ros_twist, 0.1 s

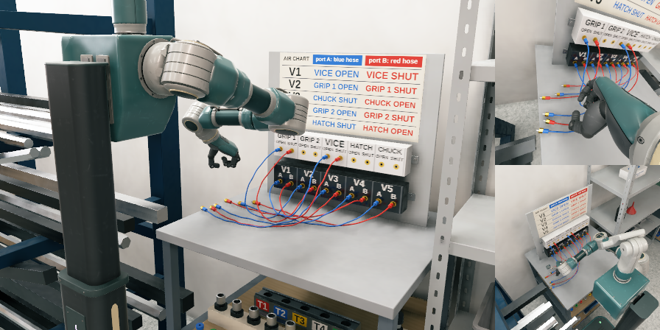R 491 103 157, 14 25 -96, 82 -58 -4, 11, tips 17 29 106, 17 66 108, 6 43 74, -10 41 66, -22 39 59. Base. Camera -649 -842 562, 78 57 -26, 59 -80 0

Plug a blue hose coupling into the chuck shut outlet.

twist: {linear: {x: -0.065, y: 0.094, z: -0.168}, angular: {x: -0.06, y: -0.06, z: 0.67}}
gripper: {position: 0.011}
thumb: {thumb_x: 0.000, thumb_y: 0.000, thumb_z: 0.000}
index: {index_x: 0.000, index_y: 0.000, index_z: 0.000}
middle: {middle_x: 0.000, middle_y: 0.000, middle_z: 0.000}
ring: {ring_x: 0.000, ring_y: 0.000, ring_z: 0.000}
little: {little_x: 0.000, little_y: 0.000, little_z: 0.000}
cmd_vel: {linear: {x: 0.000, y: 0.000}, angular: {z: 0.00}}
